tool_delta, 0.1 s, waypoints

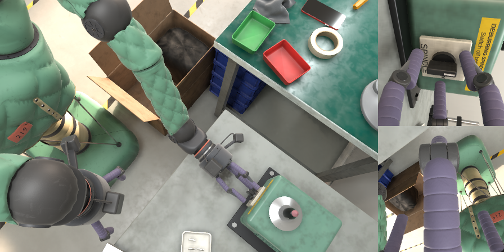R -168 585 24, 0 100 0, -63 0 -78, 102. L 162 804 63, 75 14 -65, 42 -86 30, 46. Camera 1659, 0 96 29, 100 0 0

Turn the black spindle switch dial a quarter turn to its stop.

R500500500500500500500 L499501499501501500500
